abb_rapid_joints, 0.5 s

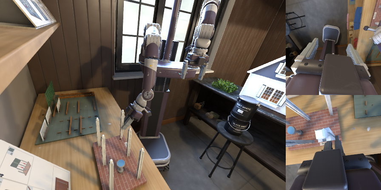R joints 7 42 55 64 -86 30 143, 483 -358 957, 18 -53 -83, -94 -34 1, 13. L joints -28 22 3 100 0 55 28, 414 0 1243, 0 0 -100, 0 -100 0, 94. Torso joints 897. Base. Camera 1037 -383 1448, -87 17 -46, 14 98 11
T_ROB_R: MoveAbsJ [7.5,41.8,54.6,64.0,-85.7,30.4,143.1], vmax, fine, tool0;
T_ROB_R: g_MoveTo 13.1;
T_ROB_L: MoveAbsJ [-28.0,22.2,2.8,100.5,0.0,54.6,28.1], vmax, fine, tool0;
T_ROB_L: g_MoveTo 94.0;
Set_torso [897.1];
Set_base [0.0,0.0,0.0];

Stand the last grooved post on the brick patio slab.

T_ROB_R: MoveAbsJ [8.1,42.9,56.9,61.2,-89.1,30.7,146.2], vmax, fine, tool0;
T_ROB_R: g_MoveTo 0.0;
Set_base [0.2,0.1,0.0];
